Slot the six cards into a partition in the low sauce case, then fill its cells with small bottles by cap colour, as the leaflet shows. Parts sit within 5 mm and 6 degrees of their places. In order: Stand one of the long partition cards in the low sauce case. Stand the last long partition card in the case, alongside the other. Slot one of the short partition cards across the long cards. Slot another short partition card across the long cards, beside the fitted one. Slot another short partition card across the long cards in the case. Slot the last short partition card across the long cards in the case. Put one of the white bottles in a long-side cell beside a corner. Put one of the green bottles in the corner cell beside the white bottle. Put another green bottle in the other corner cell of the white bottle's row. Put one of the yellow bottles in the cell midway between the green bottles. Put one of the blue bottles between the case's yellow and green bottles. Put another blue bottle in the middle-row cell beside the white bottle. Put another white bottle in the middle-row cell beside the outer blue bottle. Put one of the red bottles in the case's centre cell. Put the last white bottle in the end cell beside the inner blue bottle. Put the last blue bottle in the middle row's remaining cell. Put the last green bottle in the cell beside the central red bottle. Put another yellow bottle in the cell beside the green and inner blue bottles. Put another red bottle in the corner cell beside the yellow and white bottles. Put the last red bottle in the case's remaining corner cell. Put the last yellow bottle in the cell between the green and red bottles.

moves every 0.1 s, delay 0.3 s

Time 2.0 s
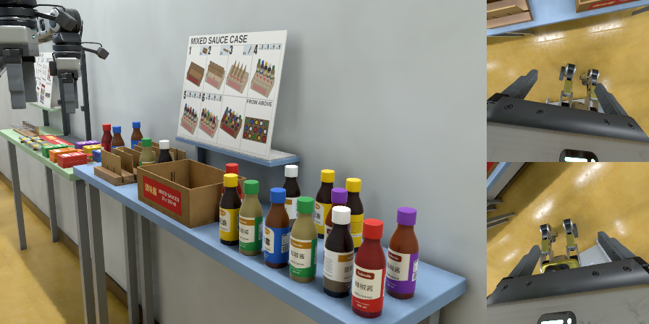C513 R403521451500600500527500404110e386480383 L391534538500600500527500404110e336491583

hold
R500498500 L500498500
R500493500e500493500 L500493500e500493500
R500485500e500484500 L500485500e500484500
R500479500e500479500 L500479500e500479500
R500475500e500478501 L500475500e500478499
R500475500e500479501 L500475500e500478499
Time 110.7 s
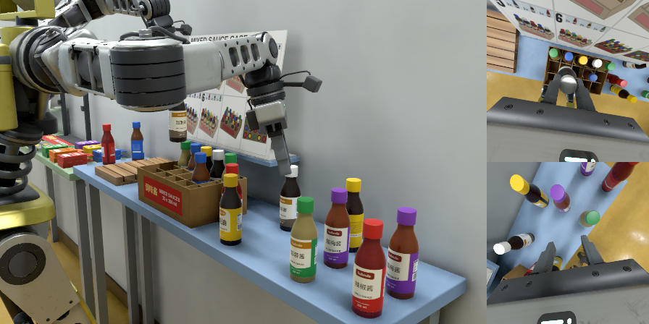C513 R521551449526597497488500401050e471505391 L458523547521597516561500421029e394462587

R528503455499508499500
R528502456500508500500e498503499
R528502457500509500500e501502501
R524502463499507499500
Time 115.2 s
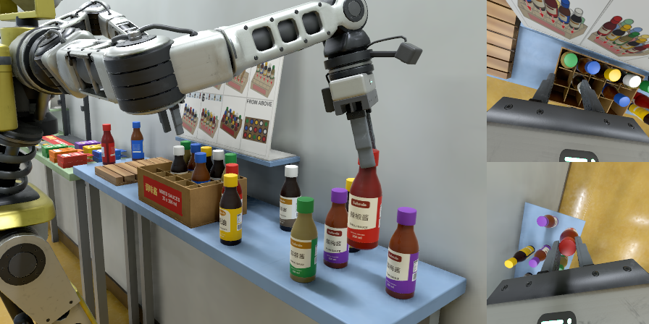C513 R546536413524597490462500408028e470505390 L451551561519597518569500428050e391473597

R472480541 L477501548501491500500
R471487543 L477501548501491501500
R471494544 L477501548500491501500
R471498545 L477501548500491500500
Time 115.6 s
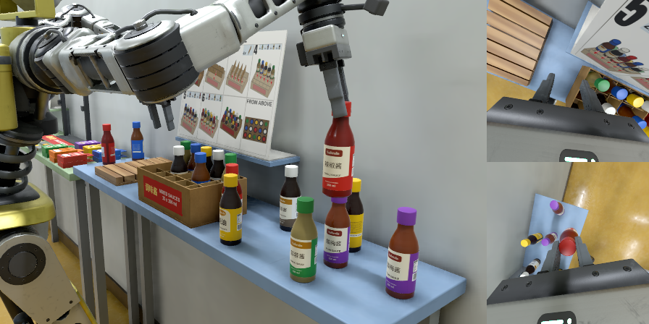C513 R537521427524597490462500408028e473501393 L442552582517597520578499437050e373475605

R470499545 L477501547500492500500
R470500545e511482515 L477501547500492500500e471516503
R470500545 L477501548501491500500
R470499545 L477501548501491500500
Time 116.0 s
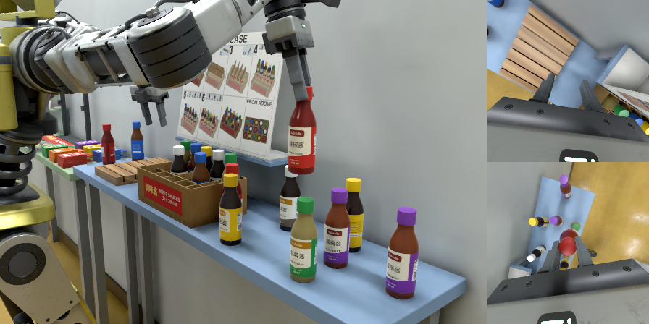C513 R525517445524597490462500408028e477497396 L432552603514597522586500449050e357480608

R470501545 L477500547500491500500
R470501545 L477501547500491500500
R470500545e513475534 L477501548501492500500
R470500545e511473538 L477501548501492500500
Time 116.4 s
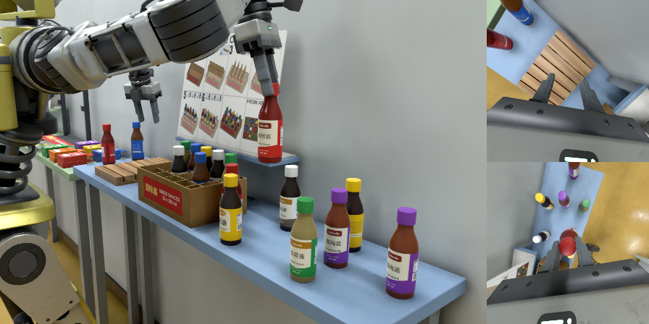C513 R512517465524597490462500408028e483488404 L422553624511597524592500460050e345486609

R470500545e509475541 L477501547500491500500
R470500545e507477545 L477501547500491500500
R470500545e505479547 L478501546501492500500
R470500545e502481549 L481500539501493500500
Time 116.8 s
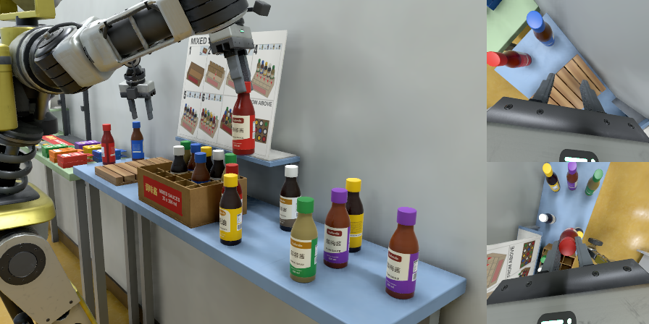C513 R499517484524597490462500408028e489478419 L412553645508597525596500472050e340489609

R471500544e498484550 L486500529500494500500
R471501544e495487551 L492500518
R470502544e492489551 L497500507501499500500
R470503544e488491550
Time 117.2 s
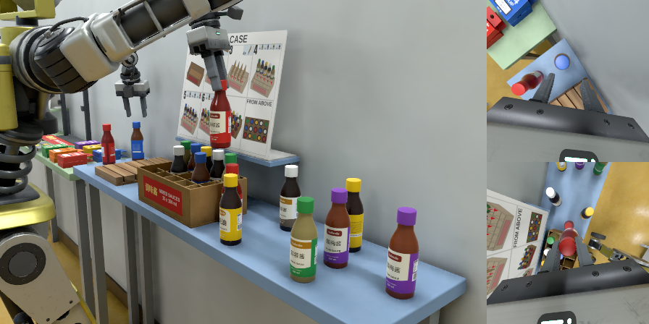C513 R487518504524597490462500408028e491469440 L403553665505597525599500484050e342490609

R471505543e486495549 L500500500
R476508536e487499541
R484510525
R492508513
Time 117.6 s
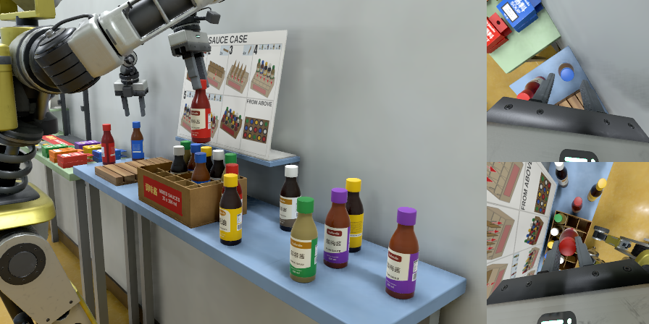C513 R474519523524597490462500408028e488464462 L401554669504597526599499487050e343491610

L500499499
hold
R500499500
hold
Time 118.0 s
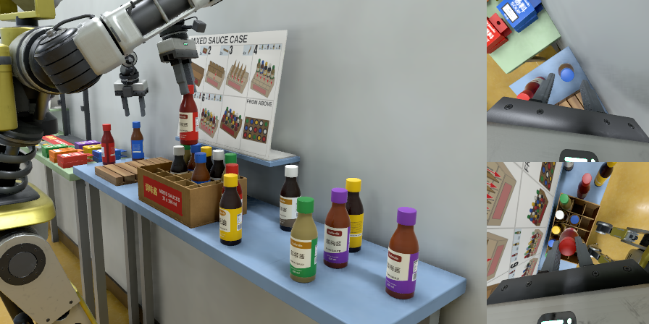C513 R466523535524597490462500408028e484464475 L401554669504597526599500487050e344491610

R499505500
R499516500
R499526500
R500534500
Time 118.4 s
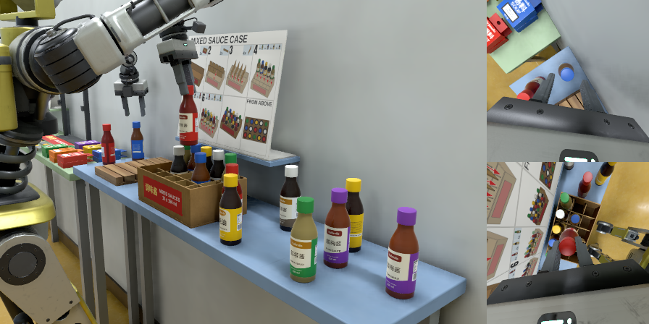C513 R466523535524597490462500408028e484464476 L401553669504597526599500487050e343491610

R500533500
R500527500
R499521500
R500519500
